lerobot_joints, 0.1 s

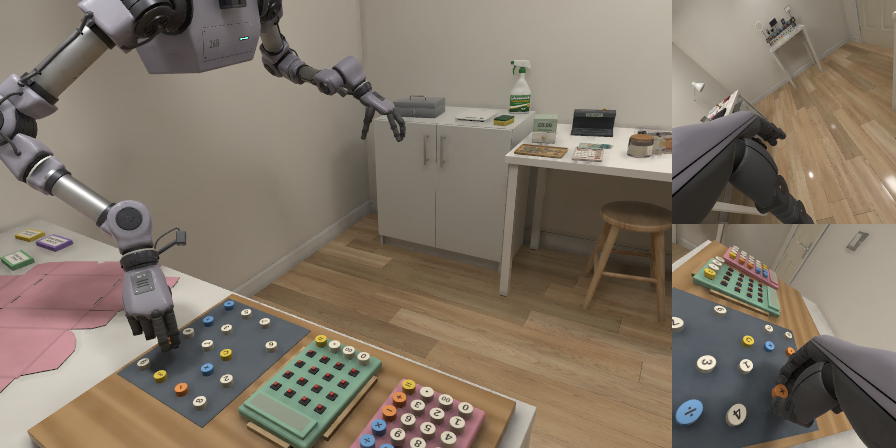R joints -51 41 105 -19 -40 92, 204 -505 57, 0 0 -100, 74 -67 0, 14, tips 15 33 124, 22 63 125, 5 62 125, -11 40 62, -27 38 56. L joints -40 50 136 13 -55 42, 325 365 202, 0 0 -100, -100 0 0, 96, tips 15 12 123, 26 -105 124, 5 -106 125, -16 -106 122, -40 -102 103. Torso joints 692. Base. Camera 800 -1012 588, -39 82 -42, 91 40 -8
{"right_j1.pos": -51.3, "right_j2.pos": 40.8, "right_j3.pos": 105.4, "right_j4.pos": -19.1, "right_j5.pos": -39.6, "right_j6.pos": 91.7, "right_grip.pos": 15, "right_thumb_x.pos": 15.2, "right_thumb_y.pos": 33.3, "right_thumb_z.pos": 123.5, "right_index_x.pos": 21.9, "right_index_y.pos": 62.8, "right_index_z.pos": 125.2, "right_middle_x.pos": 5.0, "right_middle_y.pos": 61.9, "right_middle_z.pos": 124.8, "right_ring_x.pos": -11.4, "right_ring_y.pos": 40.3, "right_ring_z.pos": 62.0, "right_little_x.pos": -27.1, "right_little_y.pos": 37.6, "right_little_z.pos": 55.9, "left_j1.pos": -39.6, "left_j2.pos": 50.0, "left_j3.pos": 135.5, "left_j4.pos": 12.6, "left_j5.pos": -54.9, "left_j6.pos": 41.9, "left_grip.pos": 100, "left_thumb_x.pos": 15.0, "left_thumb_y.pos": 12.0, "left_thumb_z.pos": 123.1, "left_index_x.pos": 25.9, "left_index_y.pos": -105.4, "left_index_z.pos": 124.4, "left_middle_x.pos": 5.0, "left_middle_y.pos": -106.2, "left_middle_z.pos": 125.3, "left_ring_x.pos": -16.1, "left_ring_y.pos": -106.3, "left_ring_z.pos": 121.7, "left_little_x.pos": -39.7, "left_little_y.pos": -102.0, "left_little_z.pos": 103.2, "t1.pos": 692.1, "forward.pos": 0.0, "left.pos": 0.0, "turn_left.pos": 0.0}

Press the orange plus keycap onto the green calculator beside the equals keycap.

{"right_j1.pos": -42.1, "right_j2.pos": 36.0, "right_j3.pos": 107.6, "right_j4.pos": -12.8, "right_j5.pos": -48.9, "right_j6.pos": 81.5, "right_grip.pos": 0, "right_thumb_x.pos": 15.9, "right_thumb_y.pos": 41.8, "right_thumb_z.pos": 120.9, "right_index_x.pos": 21.9, "right_index_y.pos": 57.9, "right_index_z.pos": 123.9, "right_middle_x.pos": 5.0, "right_middle_y.pos": 57.5, "right_middle_z.pos": 123.3, "right_ring_x.pos": -11.4, "right_ring_y.pos": 40.3, "right_ring_z.pos": 59.3, "right_little_x.pos": -27.1, "right_little_y.pos": 37.6, "right_little_z.pos": 54.3, "left_j1.pos": -39.5, "left_j2.pos": 50.2, "left_j3.pos": 135.5, "left_j4.pos": 12.6, "left_j5.pos": -54.9, "left_j6.pos": 42.0, "left_grip.pos": 100, "left_thumb_x.pos": 15.0, "left_thumb_y.pos": 11.9, "left_thumb_z.pos": 123.1, "left_index_x.pos": 25.9, "left_index_y.pos": -105.4, "left_index_z.pos": 124.4, "left_middle_x.pos": 5.0, "left_middle_y.pos": -106.2, "left_middle_z.pos": 125.3, "left_ring_x.pos": -16.1, "left_ring_y.pos": -106.3, "left_ring_z.pos": 121.7, "left_little_x.pos": -39.7, "left_little_y.pos": -102.0, "left_little_z.pos": 103.2, "t1.pos": 692.1, "forward.pos": -0.1, "left.pos": 0.0, "turn_left.pos": 0.0}
